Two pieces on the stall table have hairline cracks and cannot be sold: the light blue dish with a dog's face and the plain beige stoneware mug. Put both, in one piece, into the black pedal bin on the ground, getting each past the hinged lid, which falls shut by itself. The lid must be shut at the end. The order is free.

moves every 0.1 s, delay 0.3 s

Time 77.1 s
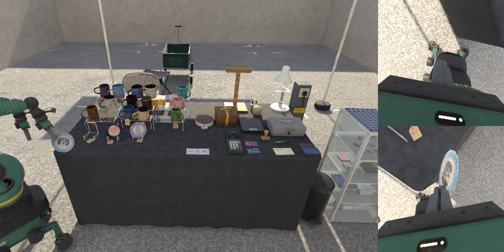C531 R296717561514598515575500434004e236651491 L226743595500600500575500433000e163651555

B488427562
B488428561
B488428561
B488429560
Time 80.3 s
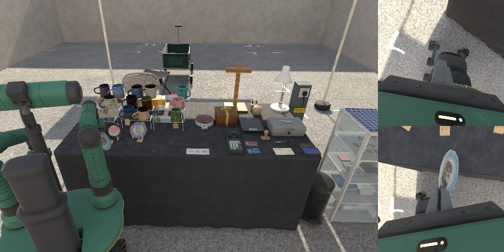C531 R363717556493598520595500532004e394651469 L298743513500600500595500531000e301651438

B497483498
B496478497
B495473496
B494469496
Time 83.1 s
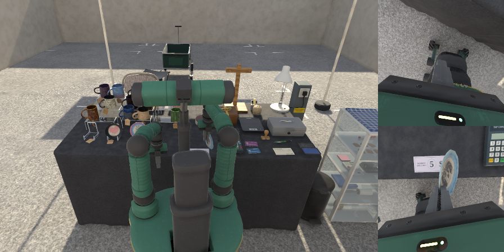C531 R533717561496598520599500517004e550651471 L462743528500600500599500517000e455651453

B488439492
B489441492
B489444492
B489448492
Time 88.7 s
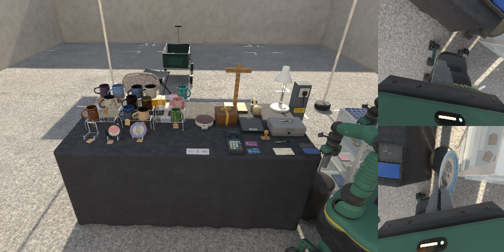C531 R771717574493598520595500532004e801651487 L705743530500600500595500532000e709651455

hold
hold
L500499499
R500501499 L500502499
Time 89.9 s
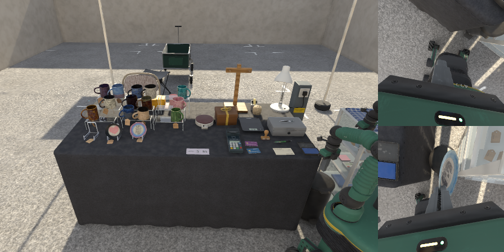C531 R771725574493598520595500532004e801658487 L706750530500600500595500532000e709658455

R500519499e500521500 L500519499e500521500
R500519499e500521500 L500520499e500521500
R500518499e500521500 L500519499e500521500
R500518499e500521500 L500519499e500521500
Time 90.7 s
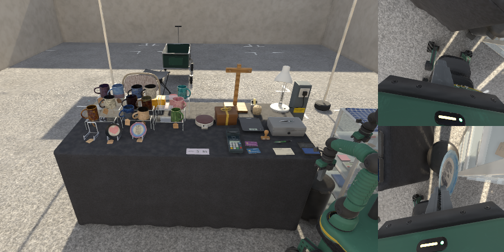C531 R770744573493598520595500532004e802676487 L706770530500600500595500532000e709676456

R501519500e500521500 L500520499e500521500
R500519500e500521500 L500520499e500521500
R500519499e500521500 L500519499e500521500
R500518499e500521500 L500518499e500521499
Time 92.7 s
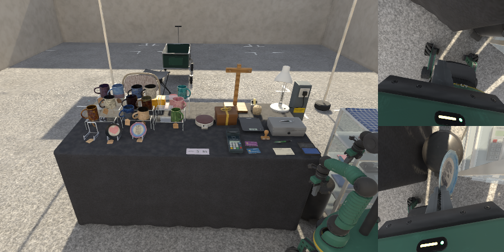C531 R771775573493598520595500532004e802709487 L706801530500600500595500532000e709709455

R517538496501514498500 L539538511502499490500
R512525497500509499500 L539538511502498489500
R505509498 L539537512503498489500
L538537512503499490500
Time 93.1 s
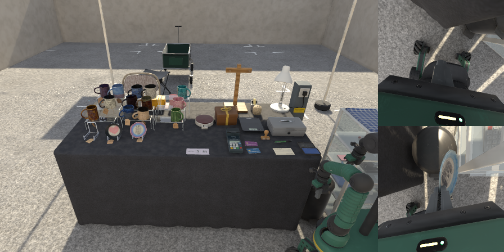C531 R776788572499598521599498516004e802710485 L717813534509600502594491532000e708709462

R499498499501500499500 L537538512503499491500
L535540512504498491500
R500498499500500500500 L532541512505498492500
L530542512505498493500
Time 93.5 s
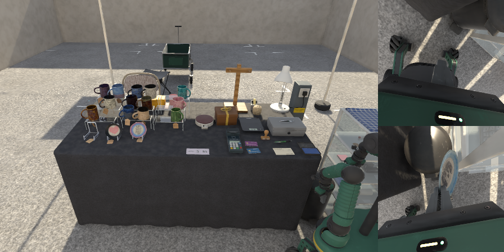C531 R778793572500598521599498511004e801710485 L733830539523597504591477534000e706710477

L528543513506498494500
L525545513506498495500
L523546513507498496500
L522546513507498496500
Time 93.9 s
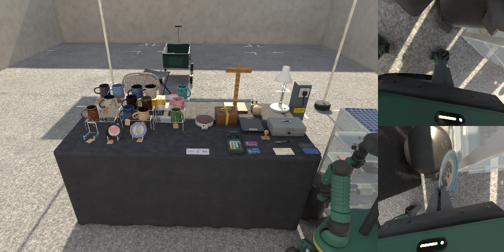C531 R778793572500598521599497511004e801710485 L747848544533594510587465535000e705717496

L520546514507497497500
L520546514508497497500
L520546513508497497500
L518546515508497498500
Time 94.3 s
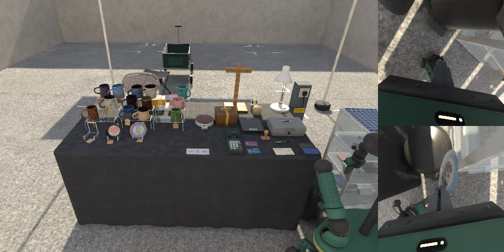C531 R778793572500598521599497511004e801710485 L756868550538591519584458534000e697734519

L516547518508498498500
L513547521509499499500
L509546524510499500500
L506544527511499502500
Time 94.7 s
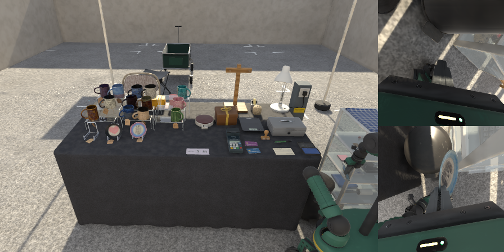C531 R778793572500598521599497511004e801710485 L764889556539587529582452533000e693761535

L502543530512500503500
L500543532512500503500
L499541532511500503500
L499527522508500503500
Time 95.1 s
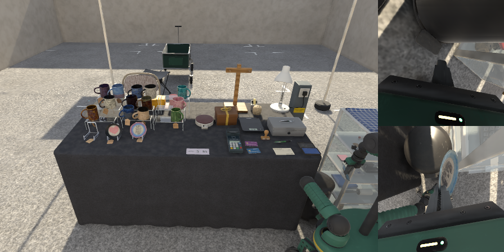C531 R778793572500598521599497511004e801710485 L768908567538583541582449527000e696786540

L499510509
L499500502502500500500
hold
L500499500
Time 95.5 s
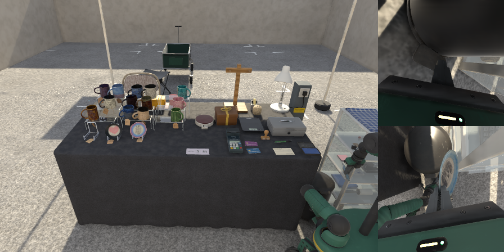C531 R778793572500598521599497511004e801710485 L768923578534579551584450520000e701804539

hold
hold
R499498500
L500497501
hold
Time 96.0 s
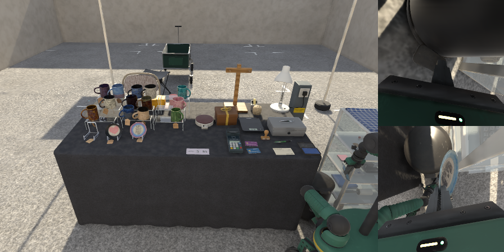C531 R778793572500598521599497511004e801710485 L767923578534578552584450520000e701805538

hold
hold
L501508500
L501518500
L501519499
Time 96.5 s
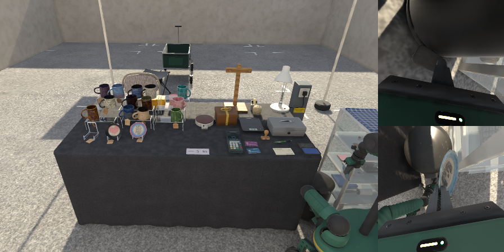C531 R778793572500598521599497511004e801710485 L768923578534578552584450520000e701804539

L500515500
L500516500
L500518500
L500517500
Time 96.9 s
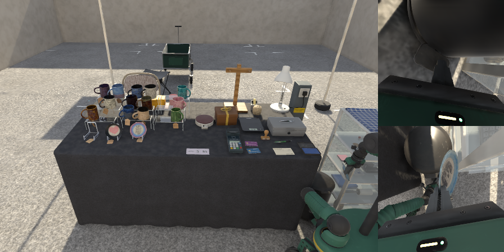C531 R778793572500598521599497511004e801709485 L768928578534578552584450520000e702809537

R500498500 L500515499
hold
hold
L500503499
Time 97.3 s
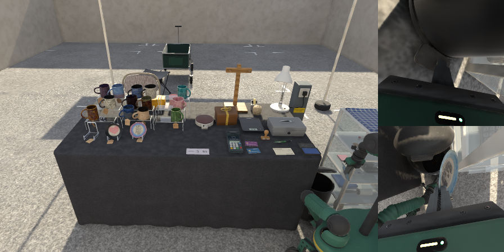C531 R778793572500598521599497511004e801709485 L768933578535578553584449519000e703814536

hold
hold
R495514515500502500500
R489530530500504501500
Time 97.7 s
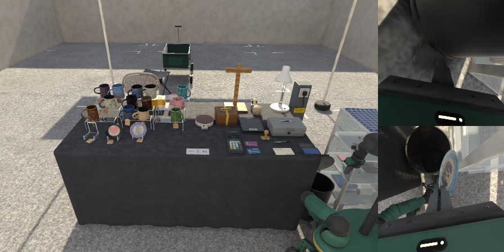C531 R778793572500598521599497511004e801710485 L768935578535578553584449520000e703816535

R487538537500505501500
R488536537502505501500
R488537536502505501500
R488538535501505501500
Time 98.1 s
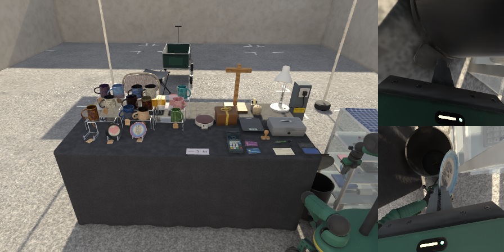C531 R776799578501598520600498508004e799709494 L768935578535578553584449520000e703816535

R490540533500504501500
R492543530500503501500
R494546526500502501500
R496547522499501501500
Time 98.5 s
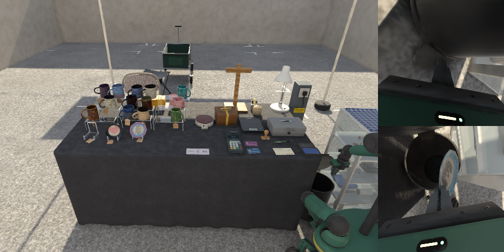C531 R771816594501598520600499501004e793712515 L768935578535578553584449520000e703816535

R497548520498501500500
R498550518498500500500
R499550517498500499500
R499550516498500499500
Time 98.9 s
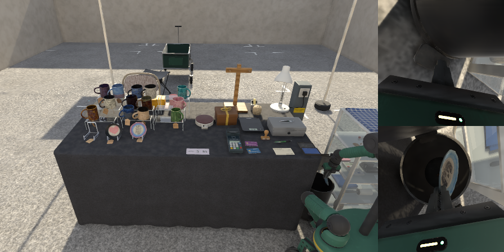C531 R768836605500598518600500498004e788721534 L768935578535578553584449520000e703816535

R500551513497500497500
R502552510496501495500
R503552508495501494500
R503549506496501494500
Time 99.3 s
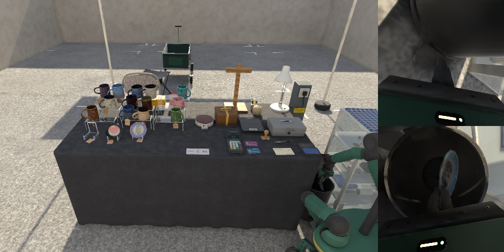C531 R767858612501599513600499498004e783735550 L768935578535578553584449520000e703816535

R502531503498500496500
hold
hold
hold
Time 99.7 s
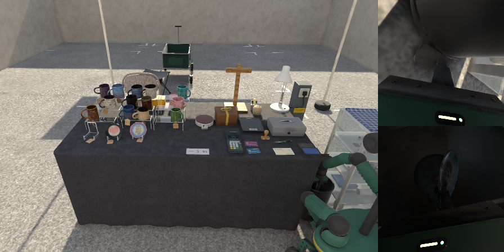C531 R768880616509599506600491497004e777755561 L768935578535578552584449520000e703816535

R501517499499500497500
R502535498497500494500
R502544497497500492500
R502542497498500492500
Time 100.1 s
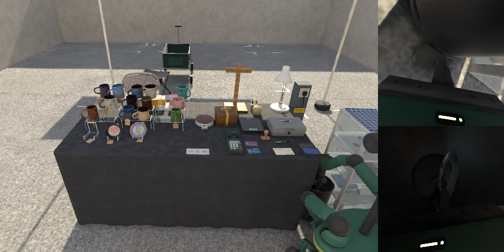C531 R768883616510599505599490497004e776757562 L768935578535578553584449520000e703816535

R502540497499500493500
R501537498499500494500
R501528499
R500519499500500499500
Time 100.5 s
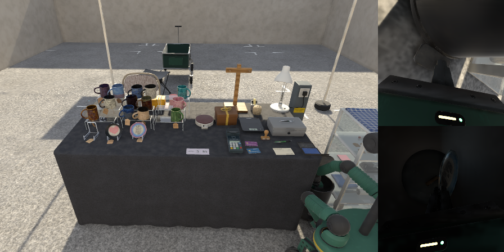C531 R769900615520598501598480498004e770775565 L768935578535578553584449520000e703816535

R500513500
R500512500500500500510
R500507500500500500508
R500502500500500500504
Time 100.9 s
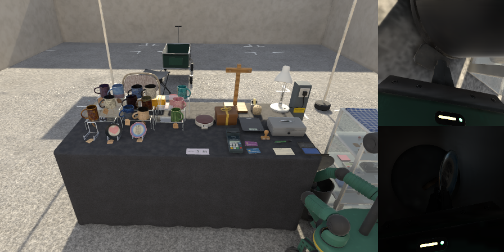C531 R769913615526597499597474498004e767789565 L768935578535578553584449520000e703816535

R500503500
R499508499501500500512
R498511499
R498512499500500500512
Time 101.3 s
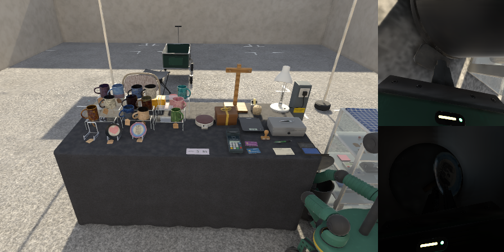C531 R769917615526597499597474498018e768793565 L768935578535578553584449520000e703816535

R497511500
R497509500500500500512
R496506500
R496503500
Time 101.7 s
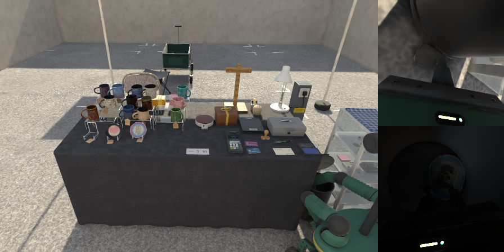C531 R769921615526597499597474498042e768798564 L768935578535578553584449520000e703816535

R497501500
hold
hold
hold
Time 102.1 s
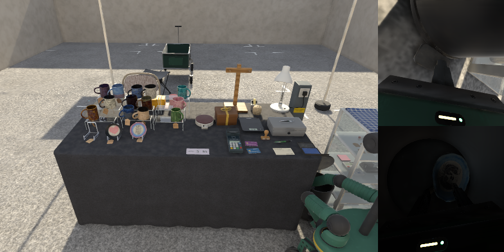C531 R767925615525597499597475498054e768803563 L768935578535578553584449520000e703816535

R500495500
R500478500
R499459500501500500500
R498448501502500503500
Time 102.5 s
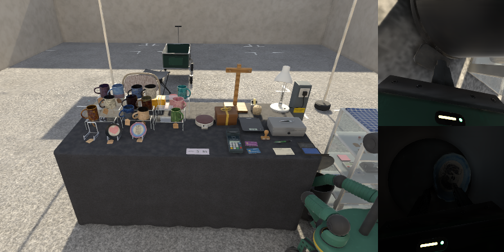C531 R767925615525597499597475498054e768804563 L768935578535578553584449520000e703816535

R498446502503500506500
R498445504504499510500
R497445504505499513500
R497445503505500512500
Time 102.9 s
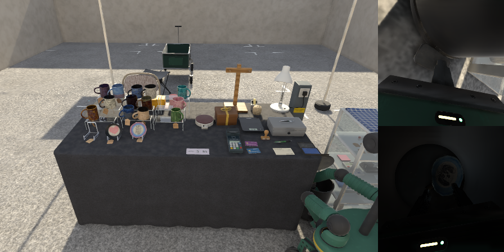C531 R767911615523597500597477497054e767787564 L768935578535578553584449520000e703816535

R499445501504500510500e529450490
R500445498503500507500e524454485
R501445494503500503500e515456479
R502446489503500501500
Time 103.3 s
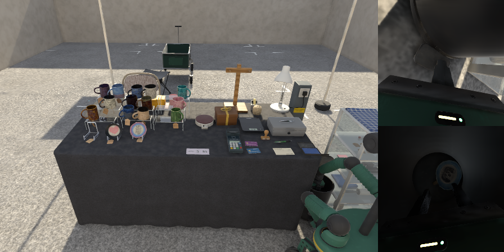C531 R765888617507599508600493497054e775761563 L768935578535578553584449520000e703816535

R503447486503500500500
R504449482503500500500
R504450479502500499500
R505451476502501500500
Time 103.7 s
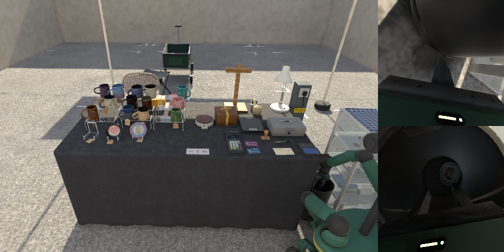C531 R766865614500599513600500497054e783741554 L768935578535578553584449520000e703816535

R505453473502503500500
R505455470502505500500
R505456468501507501500 L500499499
R507457466501509502500 L500488499
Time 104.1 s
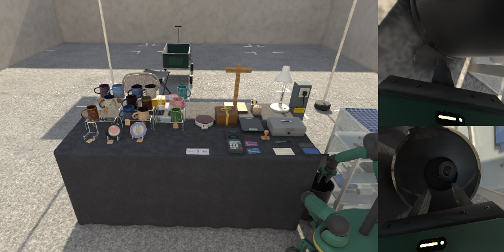C531 R767844605500598518600501497054e786724538 L768935578535578553584449520000e703816535

R506458466501510502500 L500476498
R504457468501512502500 L500466496499500500500
R503456472501514503497 L501462492497500499500
R500459480501516505500 L501459482493500498500
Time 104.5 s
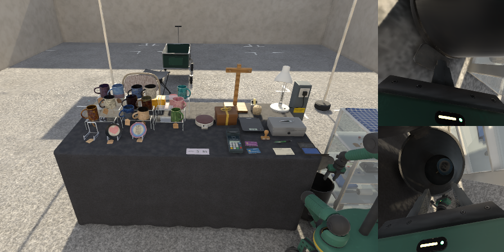C531 R770826592500598522599503488054e791713517 L768933578534578552584450520000e703814536

R497464489501517506500 L500457473491500497500
R496468496500518507497 L499456469490500497500
R495471500500518507495 L498455470489500497500
R494473503500518507500 L496453473490500498500
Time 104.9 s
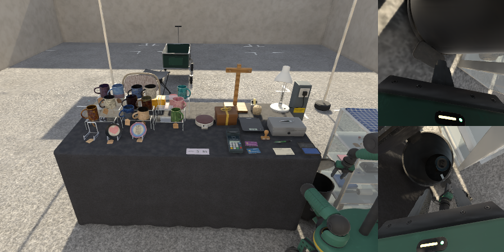C531 R771808581499597525595509469051e798709498 L768918574536580548583449522000e700799539

R493475506500517507497 L493452475491501499500
R493475507501517507500 L489452478491502500500
R493476507501517507500 L486451481492502500500
R493476507501517507500 L483451484492502501500
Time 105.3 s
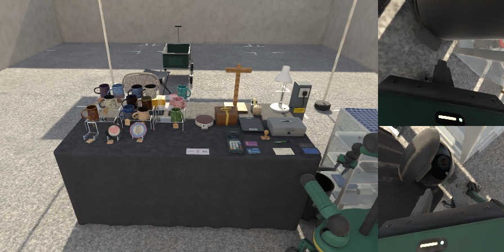C531 R769796580496597526582518445046e800709492 L767899562539585537581450530000e695778539

R493476507501518507495 L481451486493502502500
R493476507501518508500 L481451487493502503500
R493476507501517508500 L481451486493503503500
R493476507501517507500 L480451486493503502500
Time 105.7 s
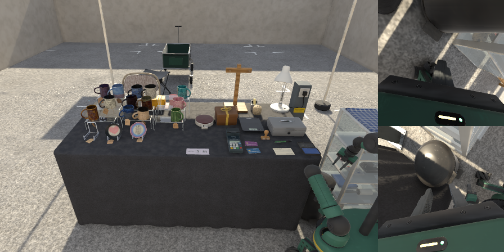C531 R766786583493596528563526427043e799709492 L761879553539588526582454533000e693753531

R493478507501516506500 L478451486494502503500
R495486504501510504500 L476452487494502504500
R499494501501503502497 L475453487495502505500
R500498500 L471455488495502506500
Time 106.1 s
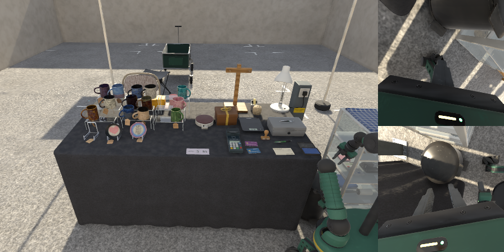C531 R763777587490595531538532414038e799709493 L753859548537592516585460534000e699728512

L468457488495502507500
R500499499500500500500 L466458488496502508500
R500499499 L464460488497502509500
L462461488497502510500
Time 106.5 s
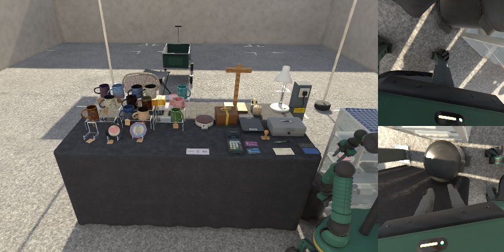C531 R762773588489594533529534411035e799709493 L742839542531595509588468534000e706714489

L461461488497501510500
L460461488498501510500
L460461488498502511500
L460461489497502511500
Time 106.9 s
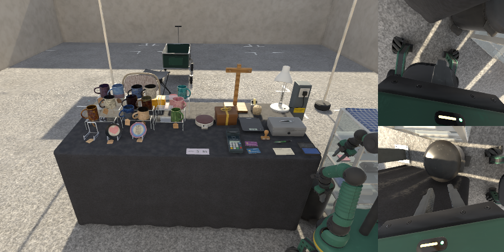C531 R762773588489594532529534411035e799709493 L727823537520598505592480533000e707710472

L463464489497501510500
L476476493
L491490497499500503500
hold
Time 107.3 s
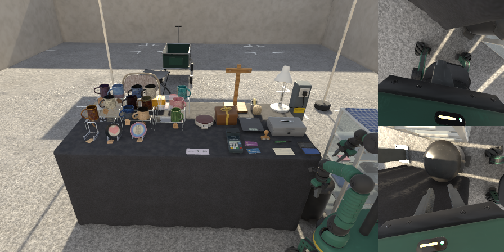C531 R762773588489594532529534411035e799709493 L711807533506600502595494532000e708709459

hold
hold
hold
L500499499
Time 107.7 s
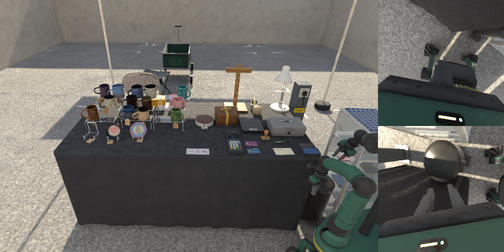C531 R762773588489594532529534411035e799709493 L705801531500600500595500532000e708709456

hold
hold
L500499499
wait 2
R500497499 L500498499
R500494499e500496500 L500495499e499496500
R500490499e500491500 L500490500e499491500
R500487500e500487500 L500486500e500487500
R500483500e500483500 L500483499e500483500
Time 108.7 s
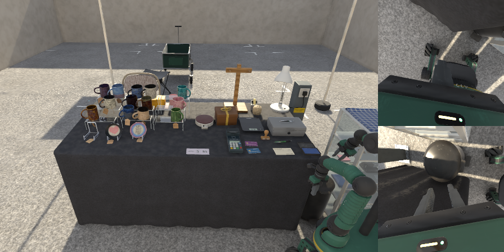C531 R762773588489594532529534411035e799709493 L705801531500600500595500531000e708709456

R500478499e500480500 L500479499e500480500
R500475499e500479500 L500475499e500479499
R500473499e500479500 L500473499e500479499
R500474499e500479500 L500474499e500479499
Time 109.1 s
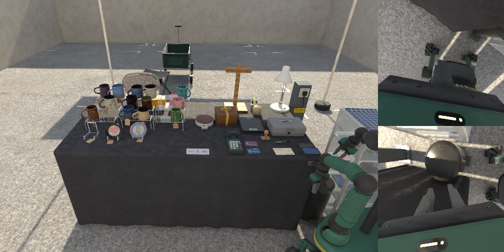C531 R762768588489594533529534411035e799704493 L705796531500600500595500531000e708704456

R500477499e500479500 L500477500e500479500
R500479499e500479500 L500479500e500479501
R500478499e500479500 L500478500e500479500
R501477499e500479500 L500477499e500479500
